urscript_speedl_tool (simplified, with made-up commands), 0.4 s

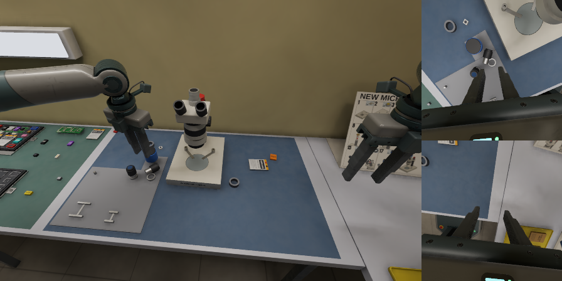R 375 367 290, 0 100 0, 100 0 -9, 60. L -229 437 447, 3 100 5, 91 0 -42, 33. Base. Camera 579, 0 66 75, 100 0 0

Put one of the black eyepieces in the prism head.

right: speedl(in_tool([0.000, 0.000, 0.000, 0.00, 0.00, 0.00]), a=5)
right: rq_move(136)
left: speedl(in_tool([0.007, -0.038, 0.122, -0.02, -0.12, 0.74]), a=5)
left: rq_move(189)
set_base([0.000, 0.000, 0.000])
